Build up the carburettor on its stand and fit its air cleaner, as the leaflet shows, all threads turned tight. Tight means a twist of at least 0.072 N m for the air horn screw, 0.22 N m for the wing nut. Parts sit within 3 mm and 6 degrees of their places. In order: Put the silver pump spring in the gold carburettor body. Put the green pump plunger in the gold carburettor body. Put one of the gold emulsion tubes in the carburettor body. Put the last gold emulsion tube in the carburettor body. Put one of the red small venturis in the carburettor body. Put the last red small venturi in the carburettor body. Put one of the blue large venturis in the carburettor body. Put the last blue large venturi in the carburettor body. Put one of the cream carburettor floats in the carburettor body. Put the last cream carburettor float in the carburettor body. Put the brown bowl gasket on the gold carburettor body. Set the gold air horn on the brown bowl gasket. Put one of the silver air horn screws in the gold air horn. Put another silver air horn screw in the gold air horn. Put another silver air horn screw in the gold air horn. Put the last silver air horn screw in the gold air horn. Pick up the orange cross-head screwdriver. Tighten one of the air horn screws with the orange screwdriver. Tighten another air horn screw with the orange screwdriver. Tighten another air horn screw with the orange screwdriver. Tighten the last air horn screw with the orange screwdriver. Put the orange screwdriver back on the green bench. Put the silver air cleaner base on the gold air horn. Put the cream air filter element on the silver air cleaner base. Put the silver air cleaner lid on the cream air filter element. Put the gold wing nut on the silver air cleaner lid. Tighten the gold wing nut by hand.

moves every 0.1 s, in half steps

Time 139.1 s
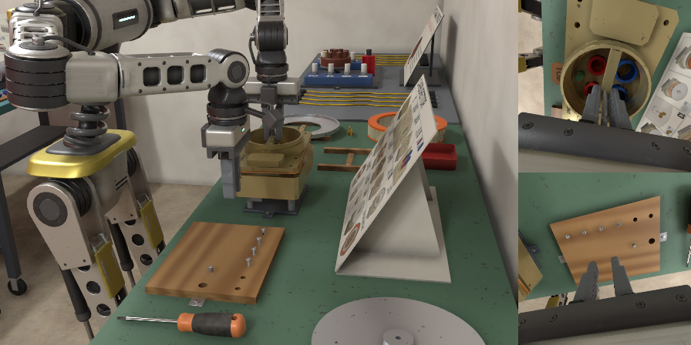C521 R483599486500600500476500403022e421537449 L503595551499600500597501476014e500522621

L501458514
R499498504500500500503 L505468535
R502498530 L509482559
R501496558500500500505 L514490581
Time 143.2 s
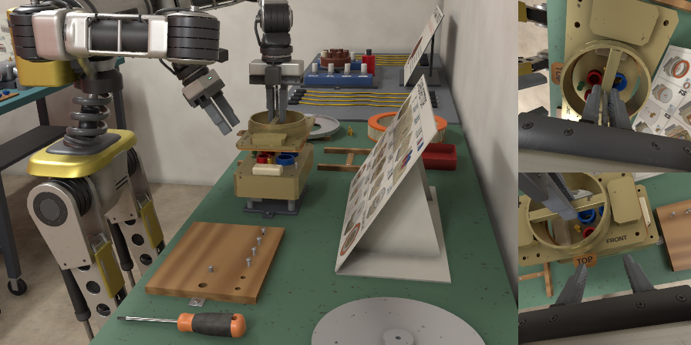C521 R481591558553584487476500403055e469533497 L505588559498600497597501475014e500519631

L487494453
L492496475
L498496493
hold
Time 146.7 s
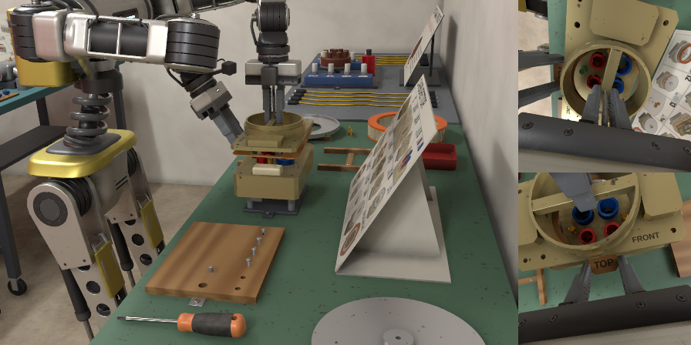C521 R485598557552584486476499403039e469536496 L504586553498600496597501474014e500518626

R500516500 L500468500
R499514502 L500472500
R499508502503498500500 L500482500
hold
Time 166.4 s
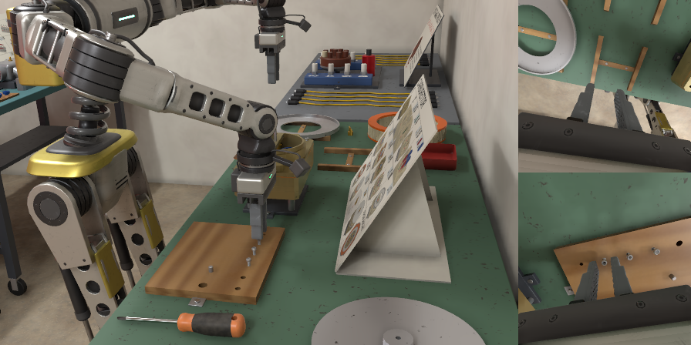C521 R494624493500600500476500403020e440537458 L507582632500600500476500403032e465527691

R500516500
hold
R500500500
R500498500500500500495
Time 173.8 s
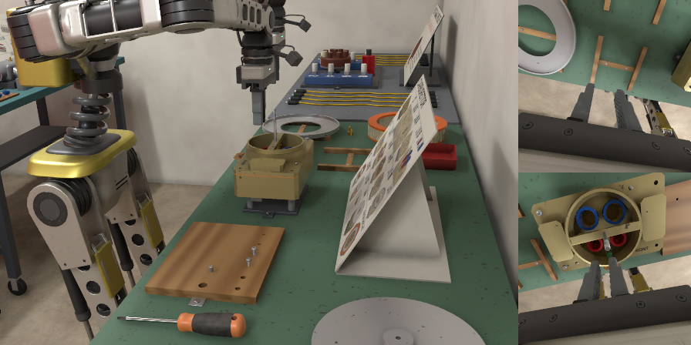C521 R496589555498600496476495403016e467519493 L507582632500600500476500403032e465526691

R492520400
R493520398501500498500
R493520398
R491520397
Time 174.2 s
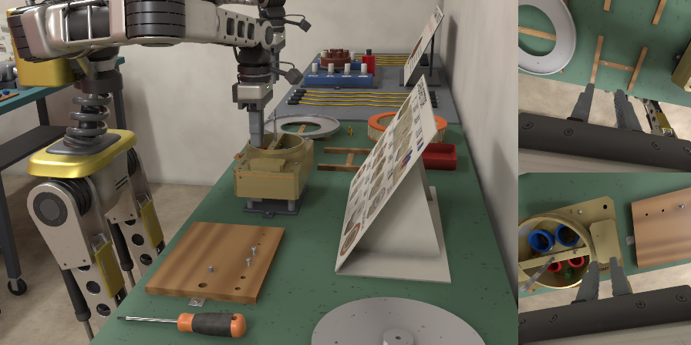C521 R494593532499600497476497403018e457522474 L507582632500600500476500403032e465526691

R493518398503500500500e443504437
R492518400503500500503
R492518400
R492520400500500500500
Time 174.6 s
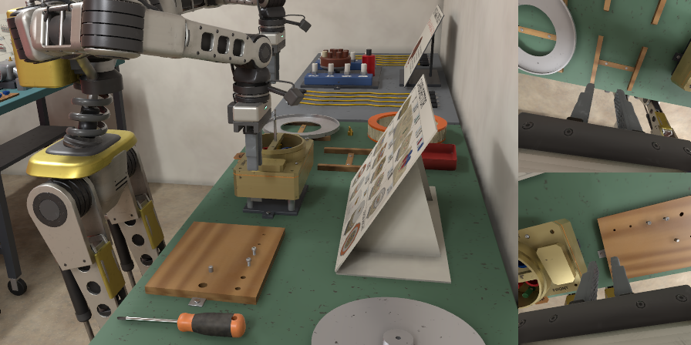C521 R493597509499600499477499403021e444524461 L507582632500600500476500403032e465527691

R493520398501502498500
R493524401
R493536411500500500500
R495564439
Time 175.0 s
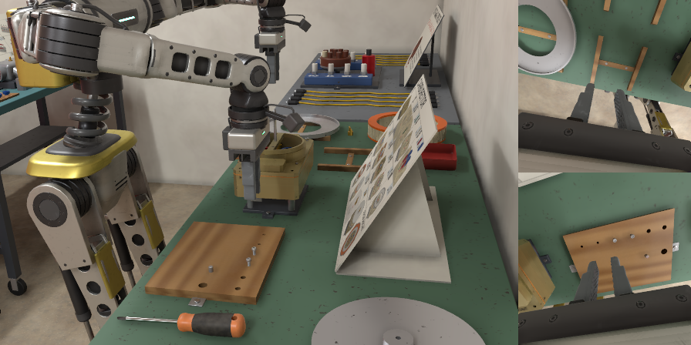C521 R491604488500600500476500403021e432528453 L507582632500600500476500403032e465526691

R498582467500500500500e504526501
R500574487
R501552498
R500526503
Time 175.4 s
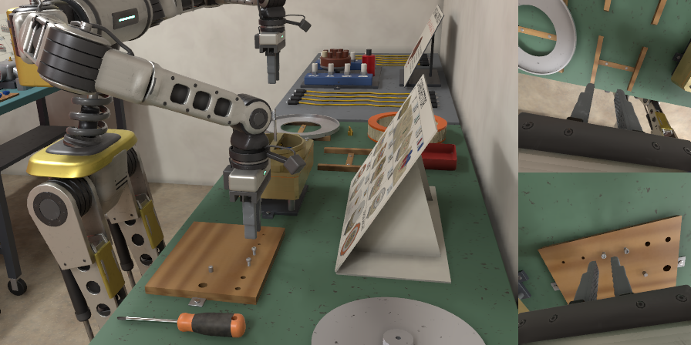C521 R491619484500600500476500403021e433533453 L507582632500600500476500403032e465526691

hold
R500500500
hold
R500504500
R500514500
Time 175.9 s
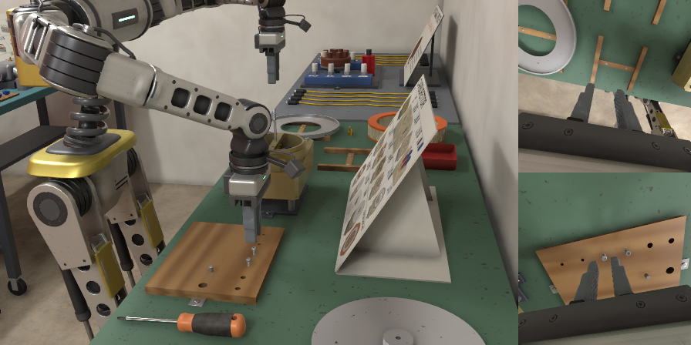C521 R491620484500600500476500403021e434534454 L507582632500600500476500403032e465526691

R500524500
R500528500
R500524500
hold
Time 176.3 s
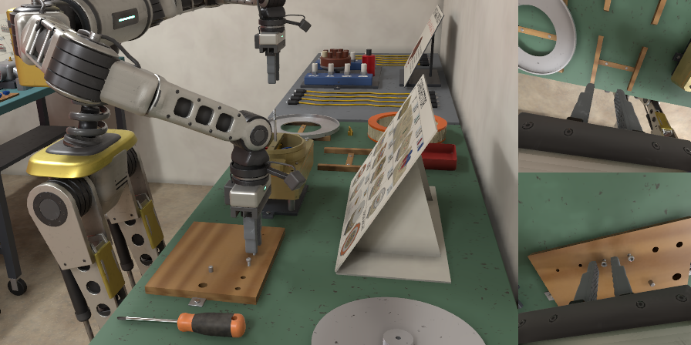C521 R491626484500600500476500403021e435536454 L507582632500600500476500403032e465526691

hold
R500500500500500500495
hold
hold
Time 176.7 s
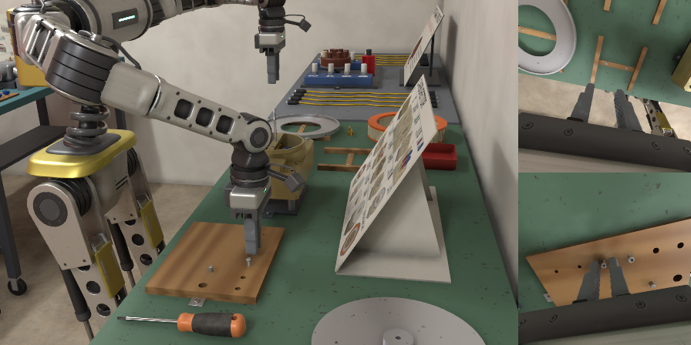C521 R491626484500600500476500403016e435536454 L507582632500600500476500403032e465526691

R500500500500500500495
hold
R500500500500500500497
hold
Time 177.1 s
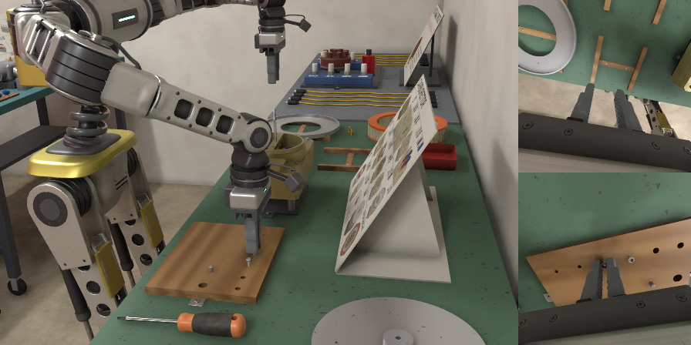C521 R491626484500600500476500403009e435537454 L507582632500600500476500403032e465526691

hold
hold
R500500500500500500497
hold
hold
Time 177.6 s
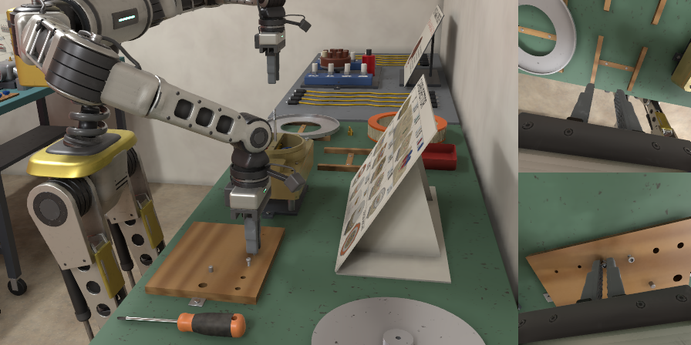C521 R491626484500600500476500403008e435537454 L507582632500600500476500403032e465526691

R500486500
R503470503
R509460515
R516456531
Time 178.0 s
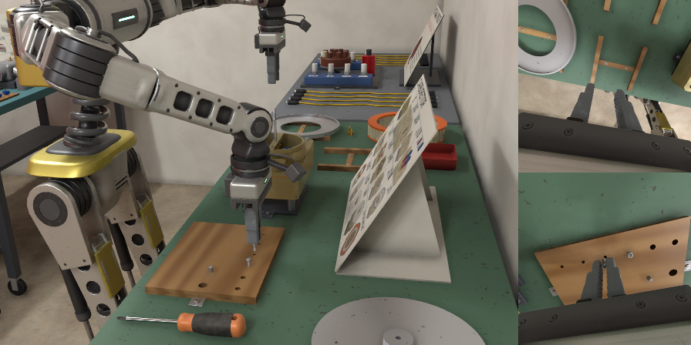C521 R492620485500600500476500403008e435534454 L507582632500600500476500403032e465526691

R527452556
R537450574
R542448581
R542448581e554474542
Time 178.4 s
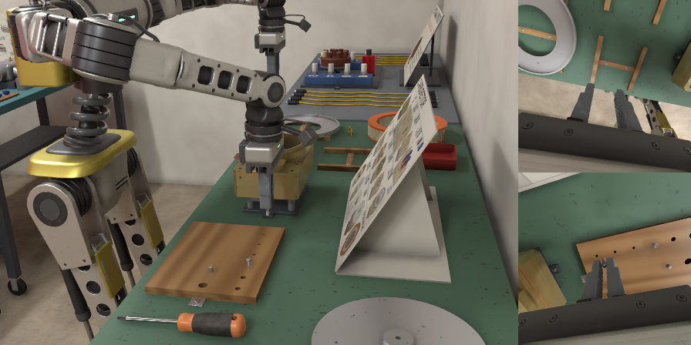C521 R499609500500600500476500403008e444531460 L507582632500600500476500403032e465526691

R542448581e554472547
R541450583
R541450580
R537456572501500498500
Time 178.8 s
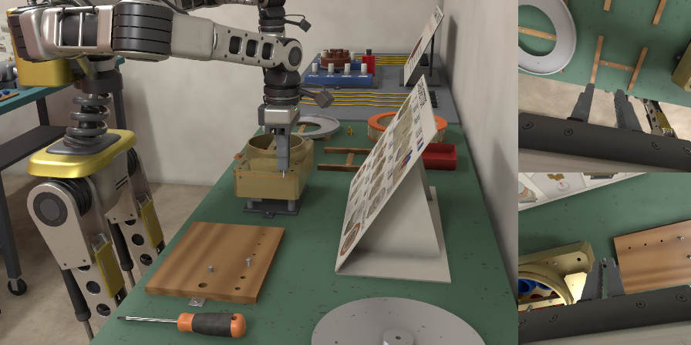C521 R508598518500600499476499403008e456525472 L507582632500600500476500403032e465526691

R525486549
R512514526
R505518509
hold
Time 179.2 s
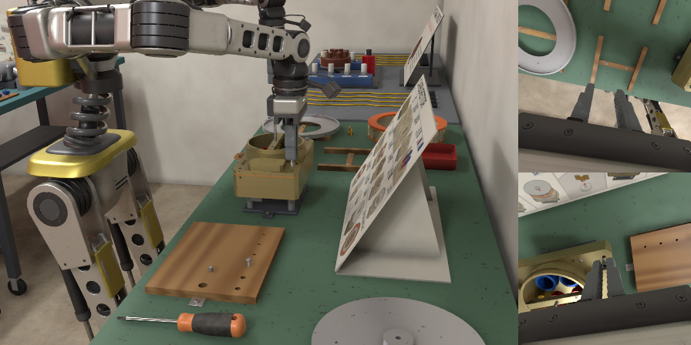C521 R512598525500600500476500403008e460526477 L507582632500600500476500403032e465526691

hold
hold
R500502500499500502500
R499506502492500504500
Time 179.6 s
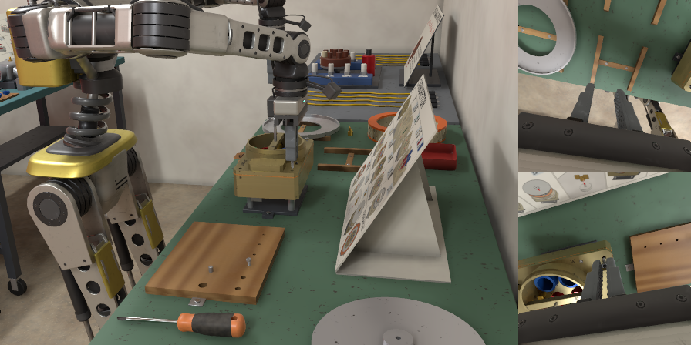C521 R512598525500600499476499403008e460526478 L507582632500600500476500403032e465526691

R499508502491500505500
R498506499
R498506499
R500506500
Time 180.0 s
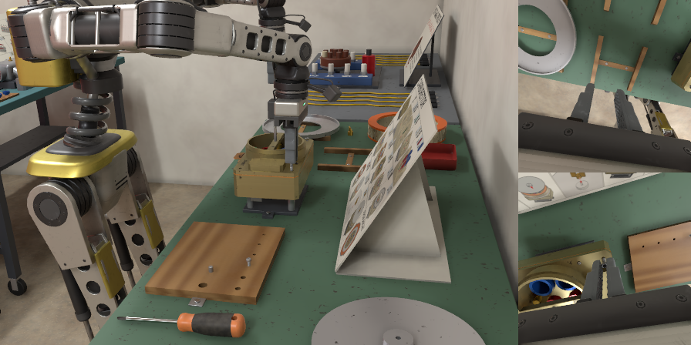C521 R511600525498600495476495403008e462526480 L507582632500600500476500403032e465526691

R500504500
R500504500
R500506500
R500510500
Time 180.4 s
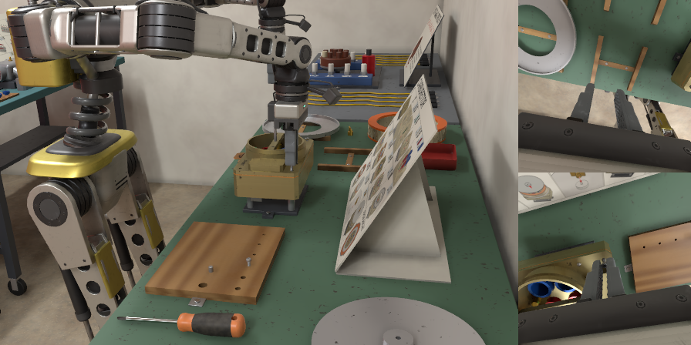C521 R511601526498600495476495403008e462527480 L507582632500600500476500403032e465526691

R500512500
R500512500
R500510500
R500510500
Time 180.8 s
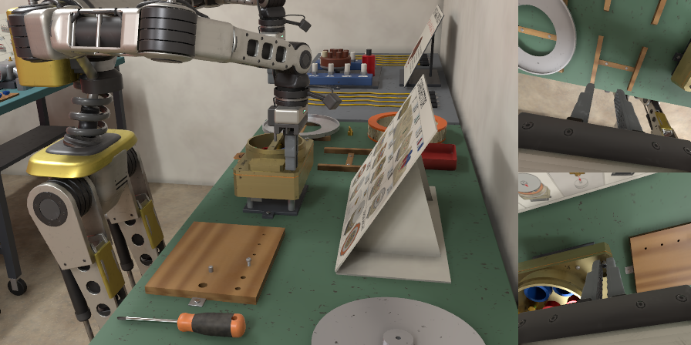C521 R511603526498600495476495403009e462528480 L507582632500600500476500403032e465526691

hold
R500502500500500500505
hold
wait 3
R500502500500500500510
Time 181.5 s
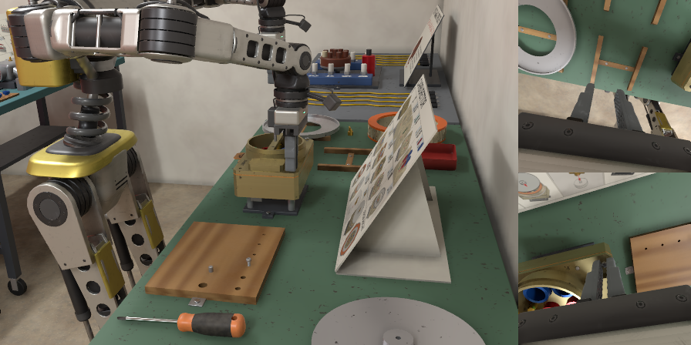C521 R511604526498600495476495403009e462529480 L507582632500600500476500403032e465526691

R500502500500500500506
hold
hold
R500490500
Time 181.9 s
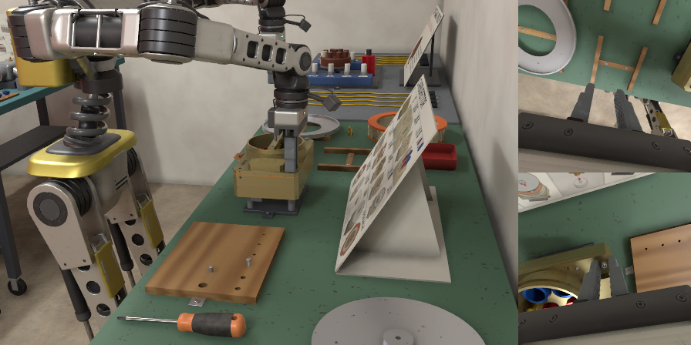C521 R511604526498600495476495403015e462529480 L507582632500600500476500403032e465526691

R500466500
R496454489
R480474458501500498500
R467502429501500498503
